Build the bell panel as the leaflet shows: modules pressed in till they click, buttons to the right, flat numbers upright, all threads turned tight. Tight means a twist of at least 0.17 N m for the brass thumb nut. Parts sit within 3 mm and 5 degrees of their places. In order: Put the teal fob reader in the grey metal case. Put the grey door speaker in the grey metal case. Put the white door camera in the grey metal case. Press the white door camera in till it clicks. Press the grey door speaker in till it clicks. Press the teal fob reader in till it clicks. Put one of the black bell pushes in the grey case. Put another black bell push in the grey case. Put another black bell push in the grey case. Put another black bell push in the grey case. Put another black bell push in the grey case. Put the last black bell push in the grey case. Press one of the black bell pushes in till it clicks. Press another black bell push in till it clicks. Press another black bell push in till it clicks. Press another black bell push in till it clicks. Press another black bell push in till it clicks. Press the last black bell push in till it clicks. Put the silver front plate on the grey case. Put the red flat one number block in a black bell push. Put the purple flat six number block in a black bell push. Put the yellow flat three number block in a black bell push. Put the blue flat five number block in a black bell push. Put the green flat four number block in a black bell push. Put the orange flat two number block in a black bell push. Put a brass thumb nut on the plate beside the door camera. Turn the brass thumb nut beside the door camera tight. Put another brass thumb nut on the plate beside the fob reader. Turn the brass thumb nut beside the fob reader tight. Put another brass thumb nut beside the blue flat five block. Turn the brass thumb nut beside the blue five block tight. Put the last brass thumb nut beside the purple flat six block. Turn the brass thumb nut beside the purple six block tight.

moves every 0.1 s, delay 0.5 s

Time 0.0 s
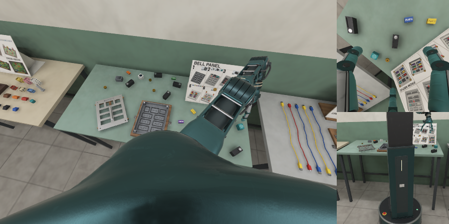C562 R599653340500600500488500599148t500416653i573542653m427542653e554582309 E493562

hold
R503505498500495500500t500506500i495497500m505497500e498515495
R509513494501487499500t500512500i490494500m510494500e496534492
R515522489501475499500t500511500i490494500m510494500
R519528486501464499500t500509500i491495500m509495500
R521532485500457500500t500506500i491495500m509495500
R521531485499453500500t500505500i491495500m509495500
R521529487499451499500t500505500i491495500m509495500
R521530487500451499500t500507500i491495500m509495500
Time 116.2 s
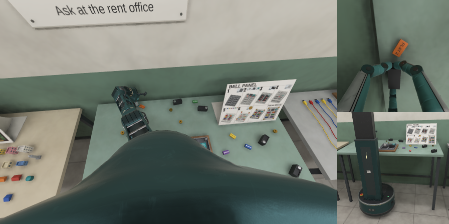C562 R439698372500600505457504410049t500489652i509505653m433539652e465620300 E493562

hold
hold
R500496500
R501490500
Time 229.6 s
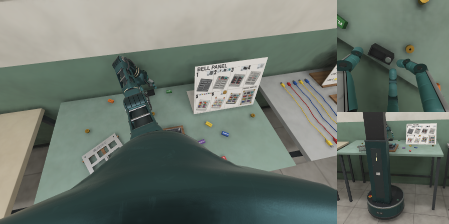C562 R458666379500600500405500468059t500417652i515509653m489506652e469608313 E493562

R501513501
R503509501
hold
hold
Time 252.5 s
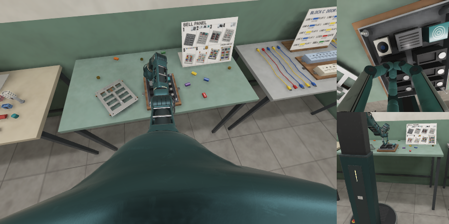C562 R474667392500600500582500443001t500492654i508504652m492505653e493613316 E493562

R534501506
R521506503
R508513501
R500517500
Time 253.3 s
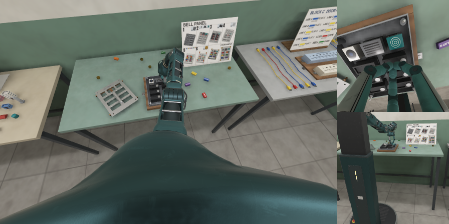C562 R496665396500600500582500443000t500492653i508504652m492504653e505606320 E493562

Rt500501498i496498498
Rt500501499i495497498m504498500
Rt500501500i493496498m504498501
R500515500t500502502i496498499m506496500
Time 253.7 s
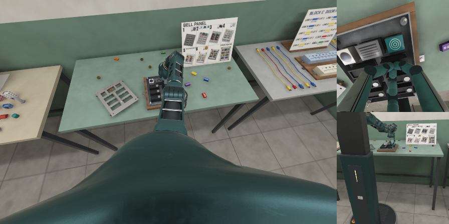C562 R497669398500600501582501443000t500494652i508504652m494504651e505604323 E493562

R500506500
R500496500
R500489499t500500499i498499498m500500499
R501483497i498499498
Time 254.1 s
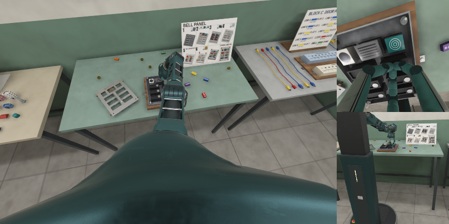C562 R496669398500600501582501443000t500493650i507504651m494503650e505603324 E493562

R502487487
R504494478t500502499
R505500472
R505502474
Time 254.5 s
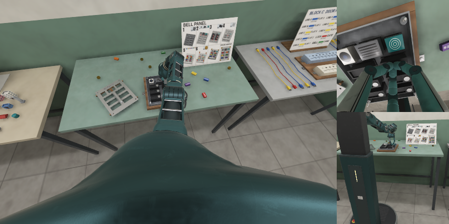C562 R497668396500600500582500443000t500493653i508504653m494503653e505605321 E493562

R503508483
R501514493
R500517499
R499517501
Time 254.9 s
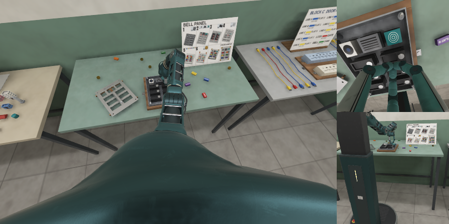C562 R497663392500600500582500443000t500492652i508504652m493504652e505612317 E493562

R499515500
R500519500t500501500
R500519500i497498499m502499501
R500516500t500502500i495497499
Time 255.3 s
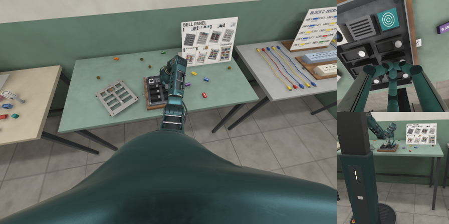C562 R499666384500600500582500443000t500492652i508505652m493504652e506620310 E493562

R501507500t500502501i493496499m503499502
R501496500t500501500i492495498
R501489499i494497497
R501484496i497498497m502499499
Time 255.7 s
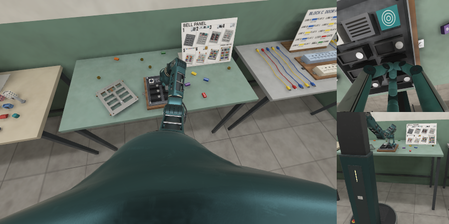C562 R499669386500600502582501443000t500493651i507504651m494503650e506621311 E493562

R502487487i498499498m502499498
R503494478i498499498
R504499474t500502499m501499498
R505502475
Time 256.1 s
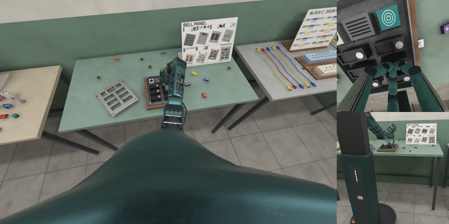C562 R499668385500600500582500443000t500492653i507504654m494504653e506621310 E493562

R504508484i498499499
R501514493
R500516499
R500516500
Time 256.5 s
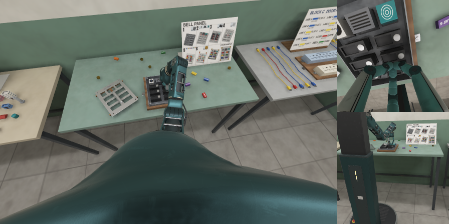C562 R499664380500600500582500443000t500492653i507504653m493504653e506624307 E493562

R500516500m502499499
R500519500t500501499m502499499
R500519500t500502499i496498498m503499500
R501517501t500502498i495497496
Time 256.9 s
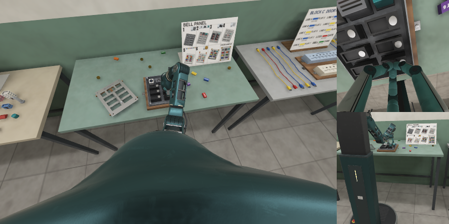C562 R501666373500600500582500443000t500492653i508504653m492504652e506629300 E493562

R501507501i493496496m503498501
R501495501t500502499i492495495
R501484501t500502500i496498498m503498501
R500476500t500502500i498499499m502499500
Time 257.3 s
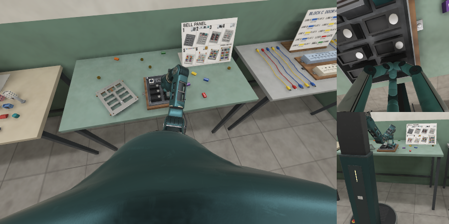C562 R501669374500600502582501443000t500493652i507504652m494503651e506630302 E493562

R500481498m502499498
Rt500502499i498499499m501499498
hold
hold
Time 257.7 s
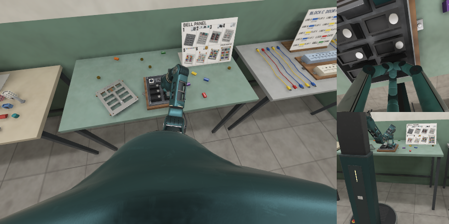C562 R501668373500600500582500443000t500492651i507504652m494504652e506629300 E493562

hold
hold
hold
Ri499499500m501499499
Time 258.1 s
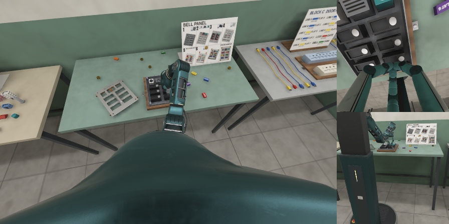C562 R501662373500600500582500443000t500492652i507504652m493504653e506628302 E493562

Rt500491504i508504504m492505503
Rt500466507i529517507m470517507
Rt500448505i551530504m448530504
Rt500440497i555532497m445532497
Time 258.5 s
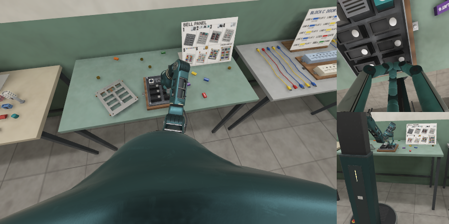C562 R501662372500600500582500443000t500492652i507504652m493504652e506628301 E493562

Rt500456493i539523493m461522493
Rt500475494
hold
hold
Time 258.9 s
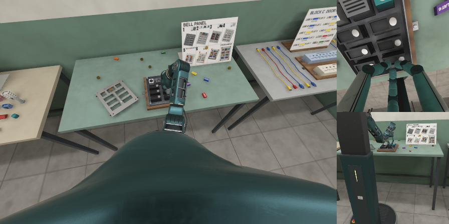C562 R501662372500600500582500443023t500479657i517510656m483510656e506628301 E493562

hold
R496499502500484499500t500507500i498499500m502499500
R493499503501467498500t500514500i493496500m507496500
R491499506504456496500i490494500m510494500
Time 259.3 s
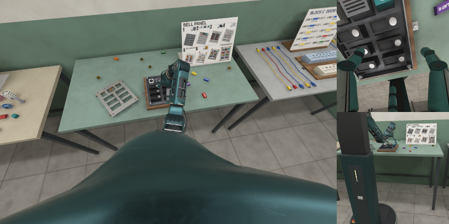C562 R501662372500600500582500443147t500418653i570541654m430541654e506628302 E493562

R490500508508454493500t500508499i491495499m509495499
R488497517513457491500t500505499i491495499m509495499
R487493527517460489500t500505500i490494500m509495500
R488489535519462487500t500505500i489494500m511494500
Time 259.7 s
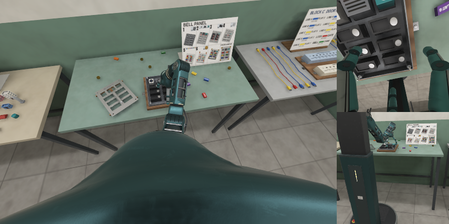C562 R500662373501600500586499449148t500417653i572542653m428542653e506627303 E493562

R490486538519464485500t500506500i489494500m511494500
R493485537518464483500t500507500i489494500m510494500
R495484533517463480500t500508500i489494500m510494500
R497485528514462478500t500508500i489494497m510494498
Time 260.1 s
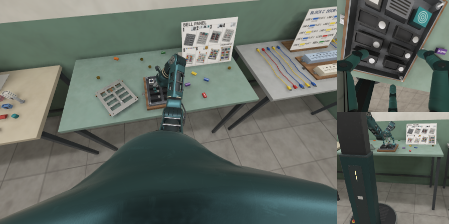C562 R496661377507599513599492509122t500431652i560535652m440535652e504622308 E493562

R498487523511462477500t500509500i490494492m510494493
R499491517507462476500t500509500i490494487m510494489
R499495512503461475500t500510500i490494488m511494487
R499501504498461475500t500512493i490494492m510494491
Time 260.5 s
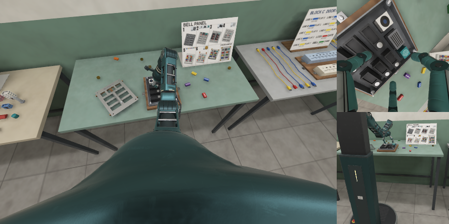C562 R493656393512589544578464552097t500438652i547527652m453527652e499617313 E493562

R500505498494461475500t500512489i497498496m508495495
R500509491489461476500t500512486i498499499m502499498
R499512485485462477500t500511490i497498499m503498499
R499515478482463480500t500509495i497498500
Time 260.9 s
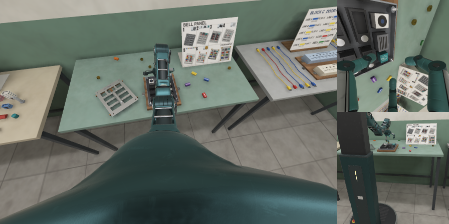C562 R492650403509577563525437573068t500449652i533519644m466520646e495613316 E493562

R498517474479463482500t500503501i497499499m503498499
R497516470476463485500t500502501i490494494m511494494
R494513468475464488500t500497499i499500500m500500501
R492508467475464491500t500503498m498501501
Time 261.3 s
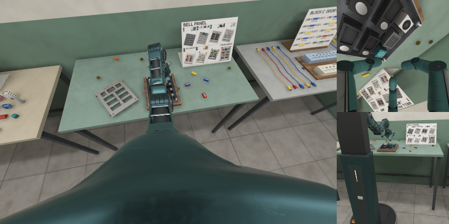C562 R492652403500580560460445573044t500465641i525515636m476514637e491611317 E493562

R490504470477463493500t500502499m495503503
R490500483485461495500
R491499496492463497500t500501500
R494500501497475499500
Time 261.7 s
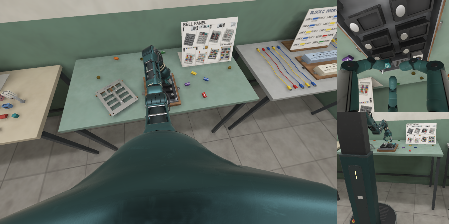C562 R491659392497594533416480550032t500472638i520512635m481511635e487610317 E493562

R498500501
hold
hold
B500500501
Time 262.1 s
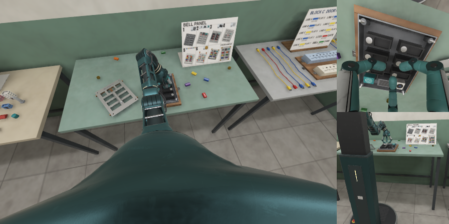C562 R487661380499600503400499502033t500474636i521512636m479512636e484612315 E493562

B503500509
B509500523
R498500500 B516501541
B522501555
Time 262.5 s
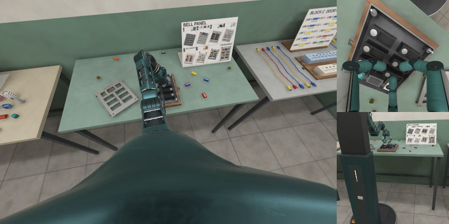C562 R486661380500600500402500480033t500475636i521512636m478512636e483614314 E493562

R497502502 B526501565
R498502502500500499500 B528502570
R499500500 B528502573
B526502567
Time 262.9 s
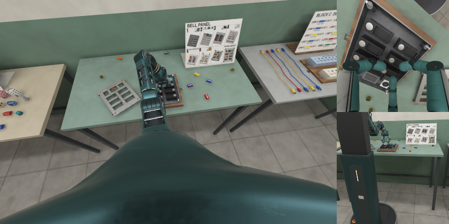C562 R486661381499600500402499480033t500475636i521512636m478512636e484614314 E493562

B522501557
B518501545
B512501530
R502499499 B505500514
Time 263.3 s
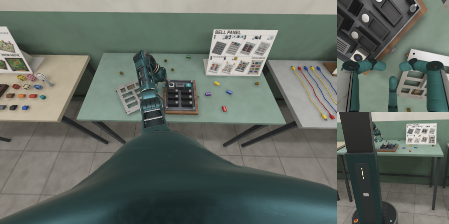C562 R485661380500600500402500480033t500475636i521512636m478512636e485614312 E493562

R503499499
hold
hold
hold
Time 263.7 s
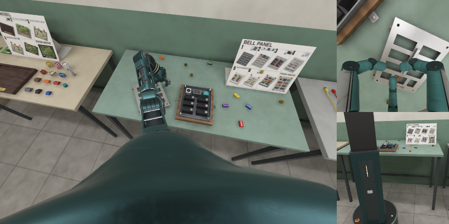C562 R485661380500600500402500480033t500475636i521512636m478512636e484614312 E493562

hold
hold
hold
hold
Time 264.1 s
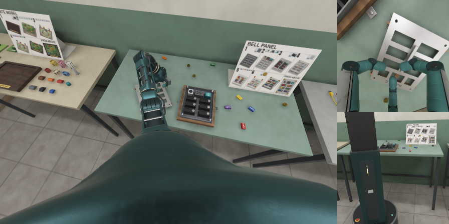C562 R486661381500600500402500480033t500475636i521512636m478512636e483614314 E493562

R491500498500499500500
R479501497500497500500
R467503495500494500500
R462506493500492500500
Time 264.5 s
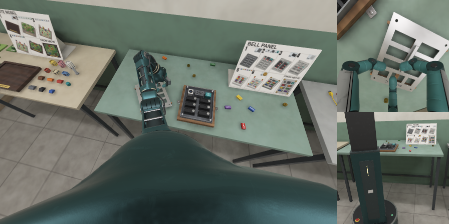C562 R486661380500600500402500480033t500475636i521512636m478512636e483614313 E493562

R471511494500493500500
R486514497500495500500
R497510499
R500504500
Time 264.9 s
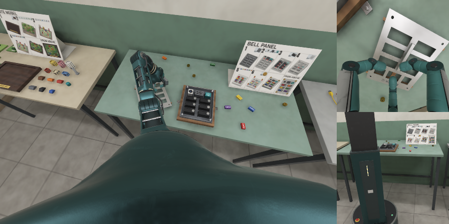C562 R480661379500600500403500477033t500475636i521512636m478512636e481614313 E493562

hold
hold
hold
R500510500
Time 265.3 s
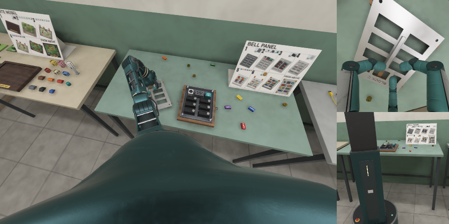C562 R471666378501600500405501469033t500475636i521512636m478512636e476615311 E493562

R500520500
R500526500
R500525500
R500521500
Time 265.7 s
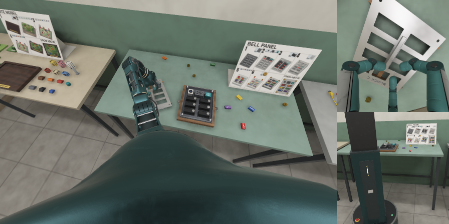C562 R471666377500600500405500469033t500475636i521512636m478512636e476615310 E493562

R500514500
R500507500
hold
hold
